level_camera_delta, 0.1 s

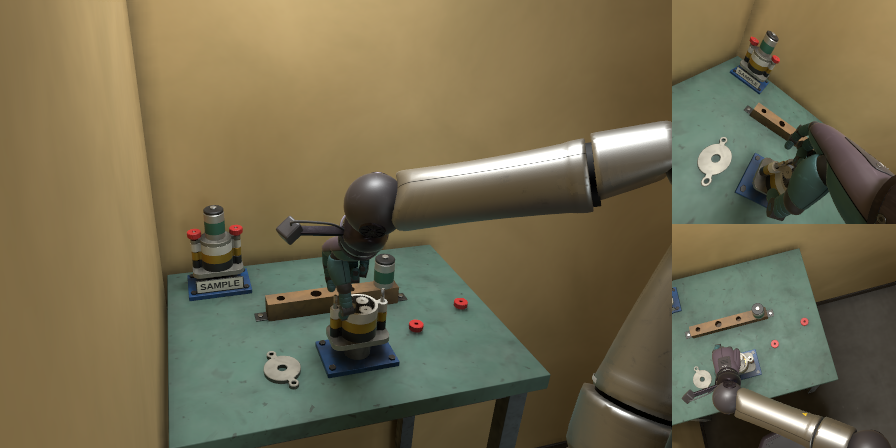R 14 468 704, 0 100 -1, -23 1 97, 42, tips 15 8 119, 15 86 121, 6 43 75, -10 40 66, -22 39 59. Base. Camera 585, 1 43 90, 100 -2 0

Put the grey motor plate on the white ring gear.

R462499488501524501495t500505499i500495499m500500499r500500499l501500500 B500500500
